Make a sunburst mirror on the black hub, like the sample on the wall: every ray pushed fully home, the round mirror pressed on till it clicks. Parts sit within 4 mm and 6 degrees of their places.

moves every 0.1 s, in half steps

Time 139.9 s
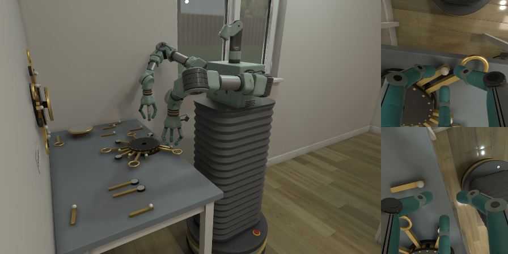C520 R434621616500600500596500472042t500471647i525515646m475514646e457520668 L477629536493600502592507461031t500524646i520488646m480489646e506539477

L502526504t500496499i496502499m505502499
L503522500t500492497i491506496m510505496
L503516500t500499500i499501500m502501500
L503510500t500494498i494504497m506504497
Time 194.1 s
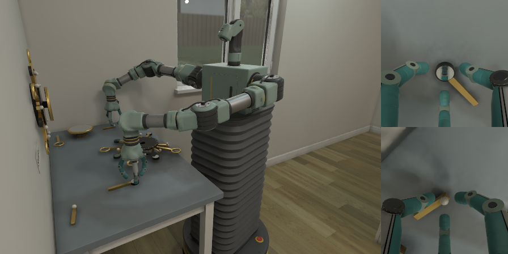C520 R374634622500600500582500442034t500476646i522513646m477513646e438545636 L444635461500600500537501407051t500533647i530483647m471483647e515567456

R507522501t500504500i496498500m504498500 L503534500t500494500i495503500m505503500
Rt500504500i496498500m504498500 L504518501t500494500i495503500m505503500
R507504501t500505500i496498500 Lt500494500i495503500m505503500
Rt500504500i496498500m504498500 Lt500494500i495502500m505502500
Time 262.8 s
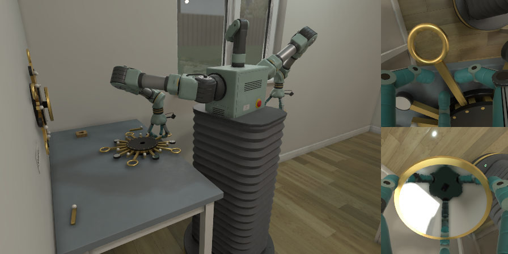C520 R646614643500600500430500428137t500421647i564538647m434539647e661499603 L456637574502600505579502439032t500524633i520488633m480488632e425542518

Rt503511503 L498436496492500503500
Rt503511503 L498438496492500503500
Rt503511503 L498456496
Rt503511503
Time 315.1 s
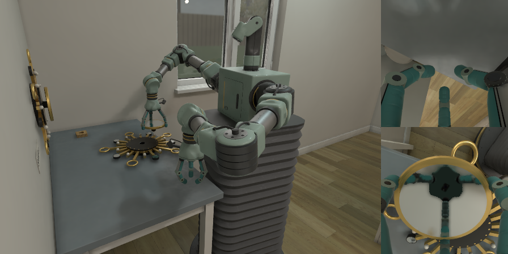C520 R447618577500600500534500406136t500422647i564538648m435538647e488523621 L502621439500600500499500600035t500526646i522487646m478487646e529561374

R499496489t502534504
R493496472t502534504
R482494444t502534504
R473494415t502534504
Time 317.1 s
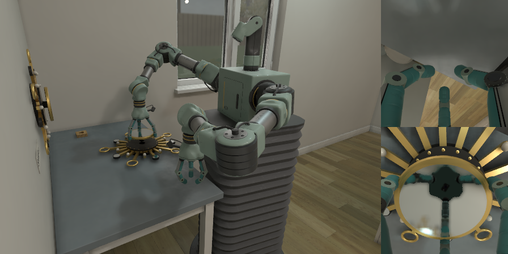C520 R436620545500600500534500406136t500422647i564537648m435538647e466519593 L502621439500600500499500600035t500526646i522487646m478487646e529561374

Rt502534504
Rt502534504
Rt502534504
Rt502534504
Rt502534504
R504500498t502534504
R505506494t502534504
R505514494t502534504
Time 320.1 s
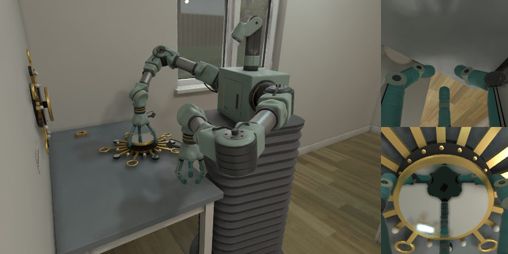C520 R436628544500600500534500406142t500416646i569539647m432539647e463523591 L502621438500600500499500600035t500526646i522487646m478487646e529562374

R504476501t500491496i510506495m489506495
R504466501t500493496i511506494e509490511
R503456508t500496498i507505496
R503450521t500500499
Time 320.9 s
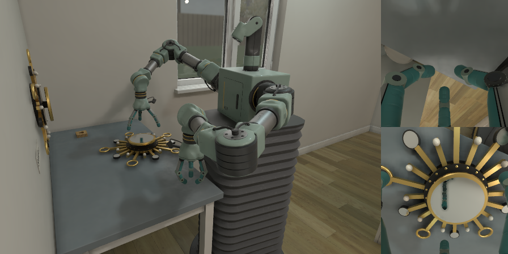C520 R436610559500600500534500406142t500410641i578545642m422545642e475516603 L502621439500600500499500600035t500526646i522487646m478487646e529561374

R501414586
R501434557
R502460525501500499500
R502478510
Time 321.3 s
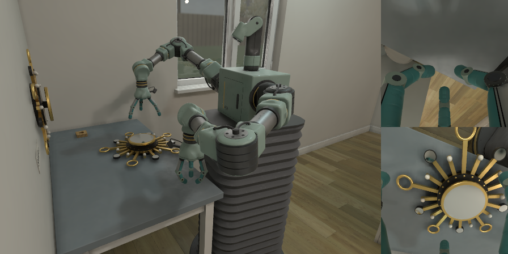C520 R436600568500600499534499406142t500410641i578545642m422545642e484512612 L502621439500600500499500600035t500526646i522487646m478487646e529562374

hold
hold
hold
hold
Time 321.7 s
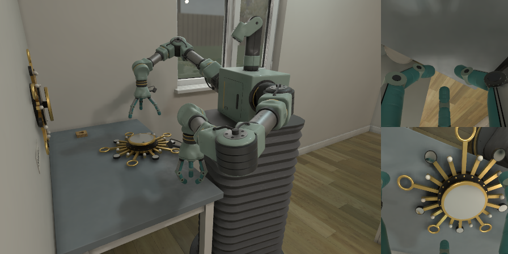C520 R436599569500600500534500406142t500410641i578545642m422545642e484512612 L502621439500600500499500600035t500526646i522487646m478487646e529562374

hold
hold
hold
hold
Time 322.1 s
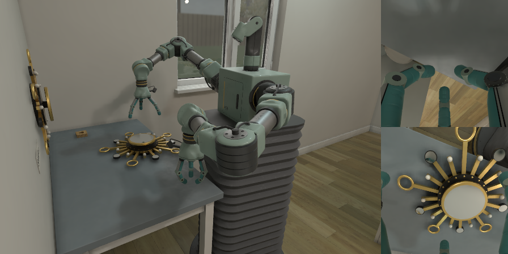C520 R436599568500600500534500406142t500410641i578545642m422545642e484512612 L502621439500600500499500600035t500526646i522487646m478487646e529562374

hold
R503498500
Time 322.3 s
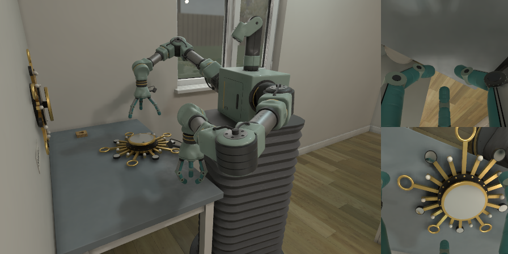C520 R436599568500600500534500406142t500410641i578545642m422545642e484512612 L502621439500600500499500600035t500526646i522487646m478487646e529562374

done
